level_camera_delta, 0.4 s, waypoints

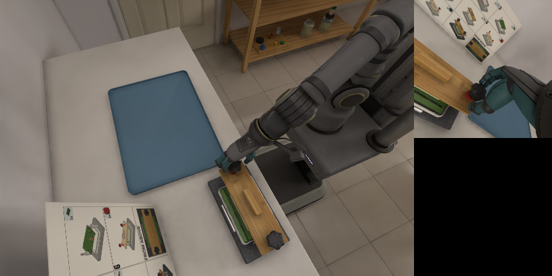R 79 540 227, 1 100 1, -96 1 -29, 48, tips 13 9 104, 20 69 105, 6 69 105. Base. Camera 674, 1 87 49, 100 -1 0

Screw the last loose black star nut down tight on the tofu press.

R498498500499425500499t500500500i500500500m500500500 B500500500
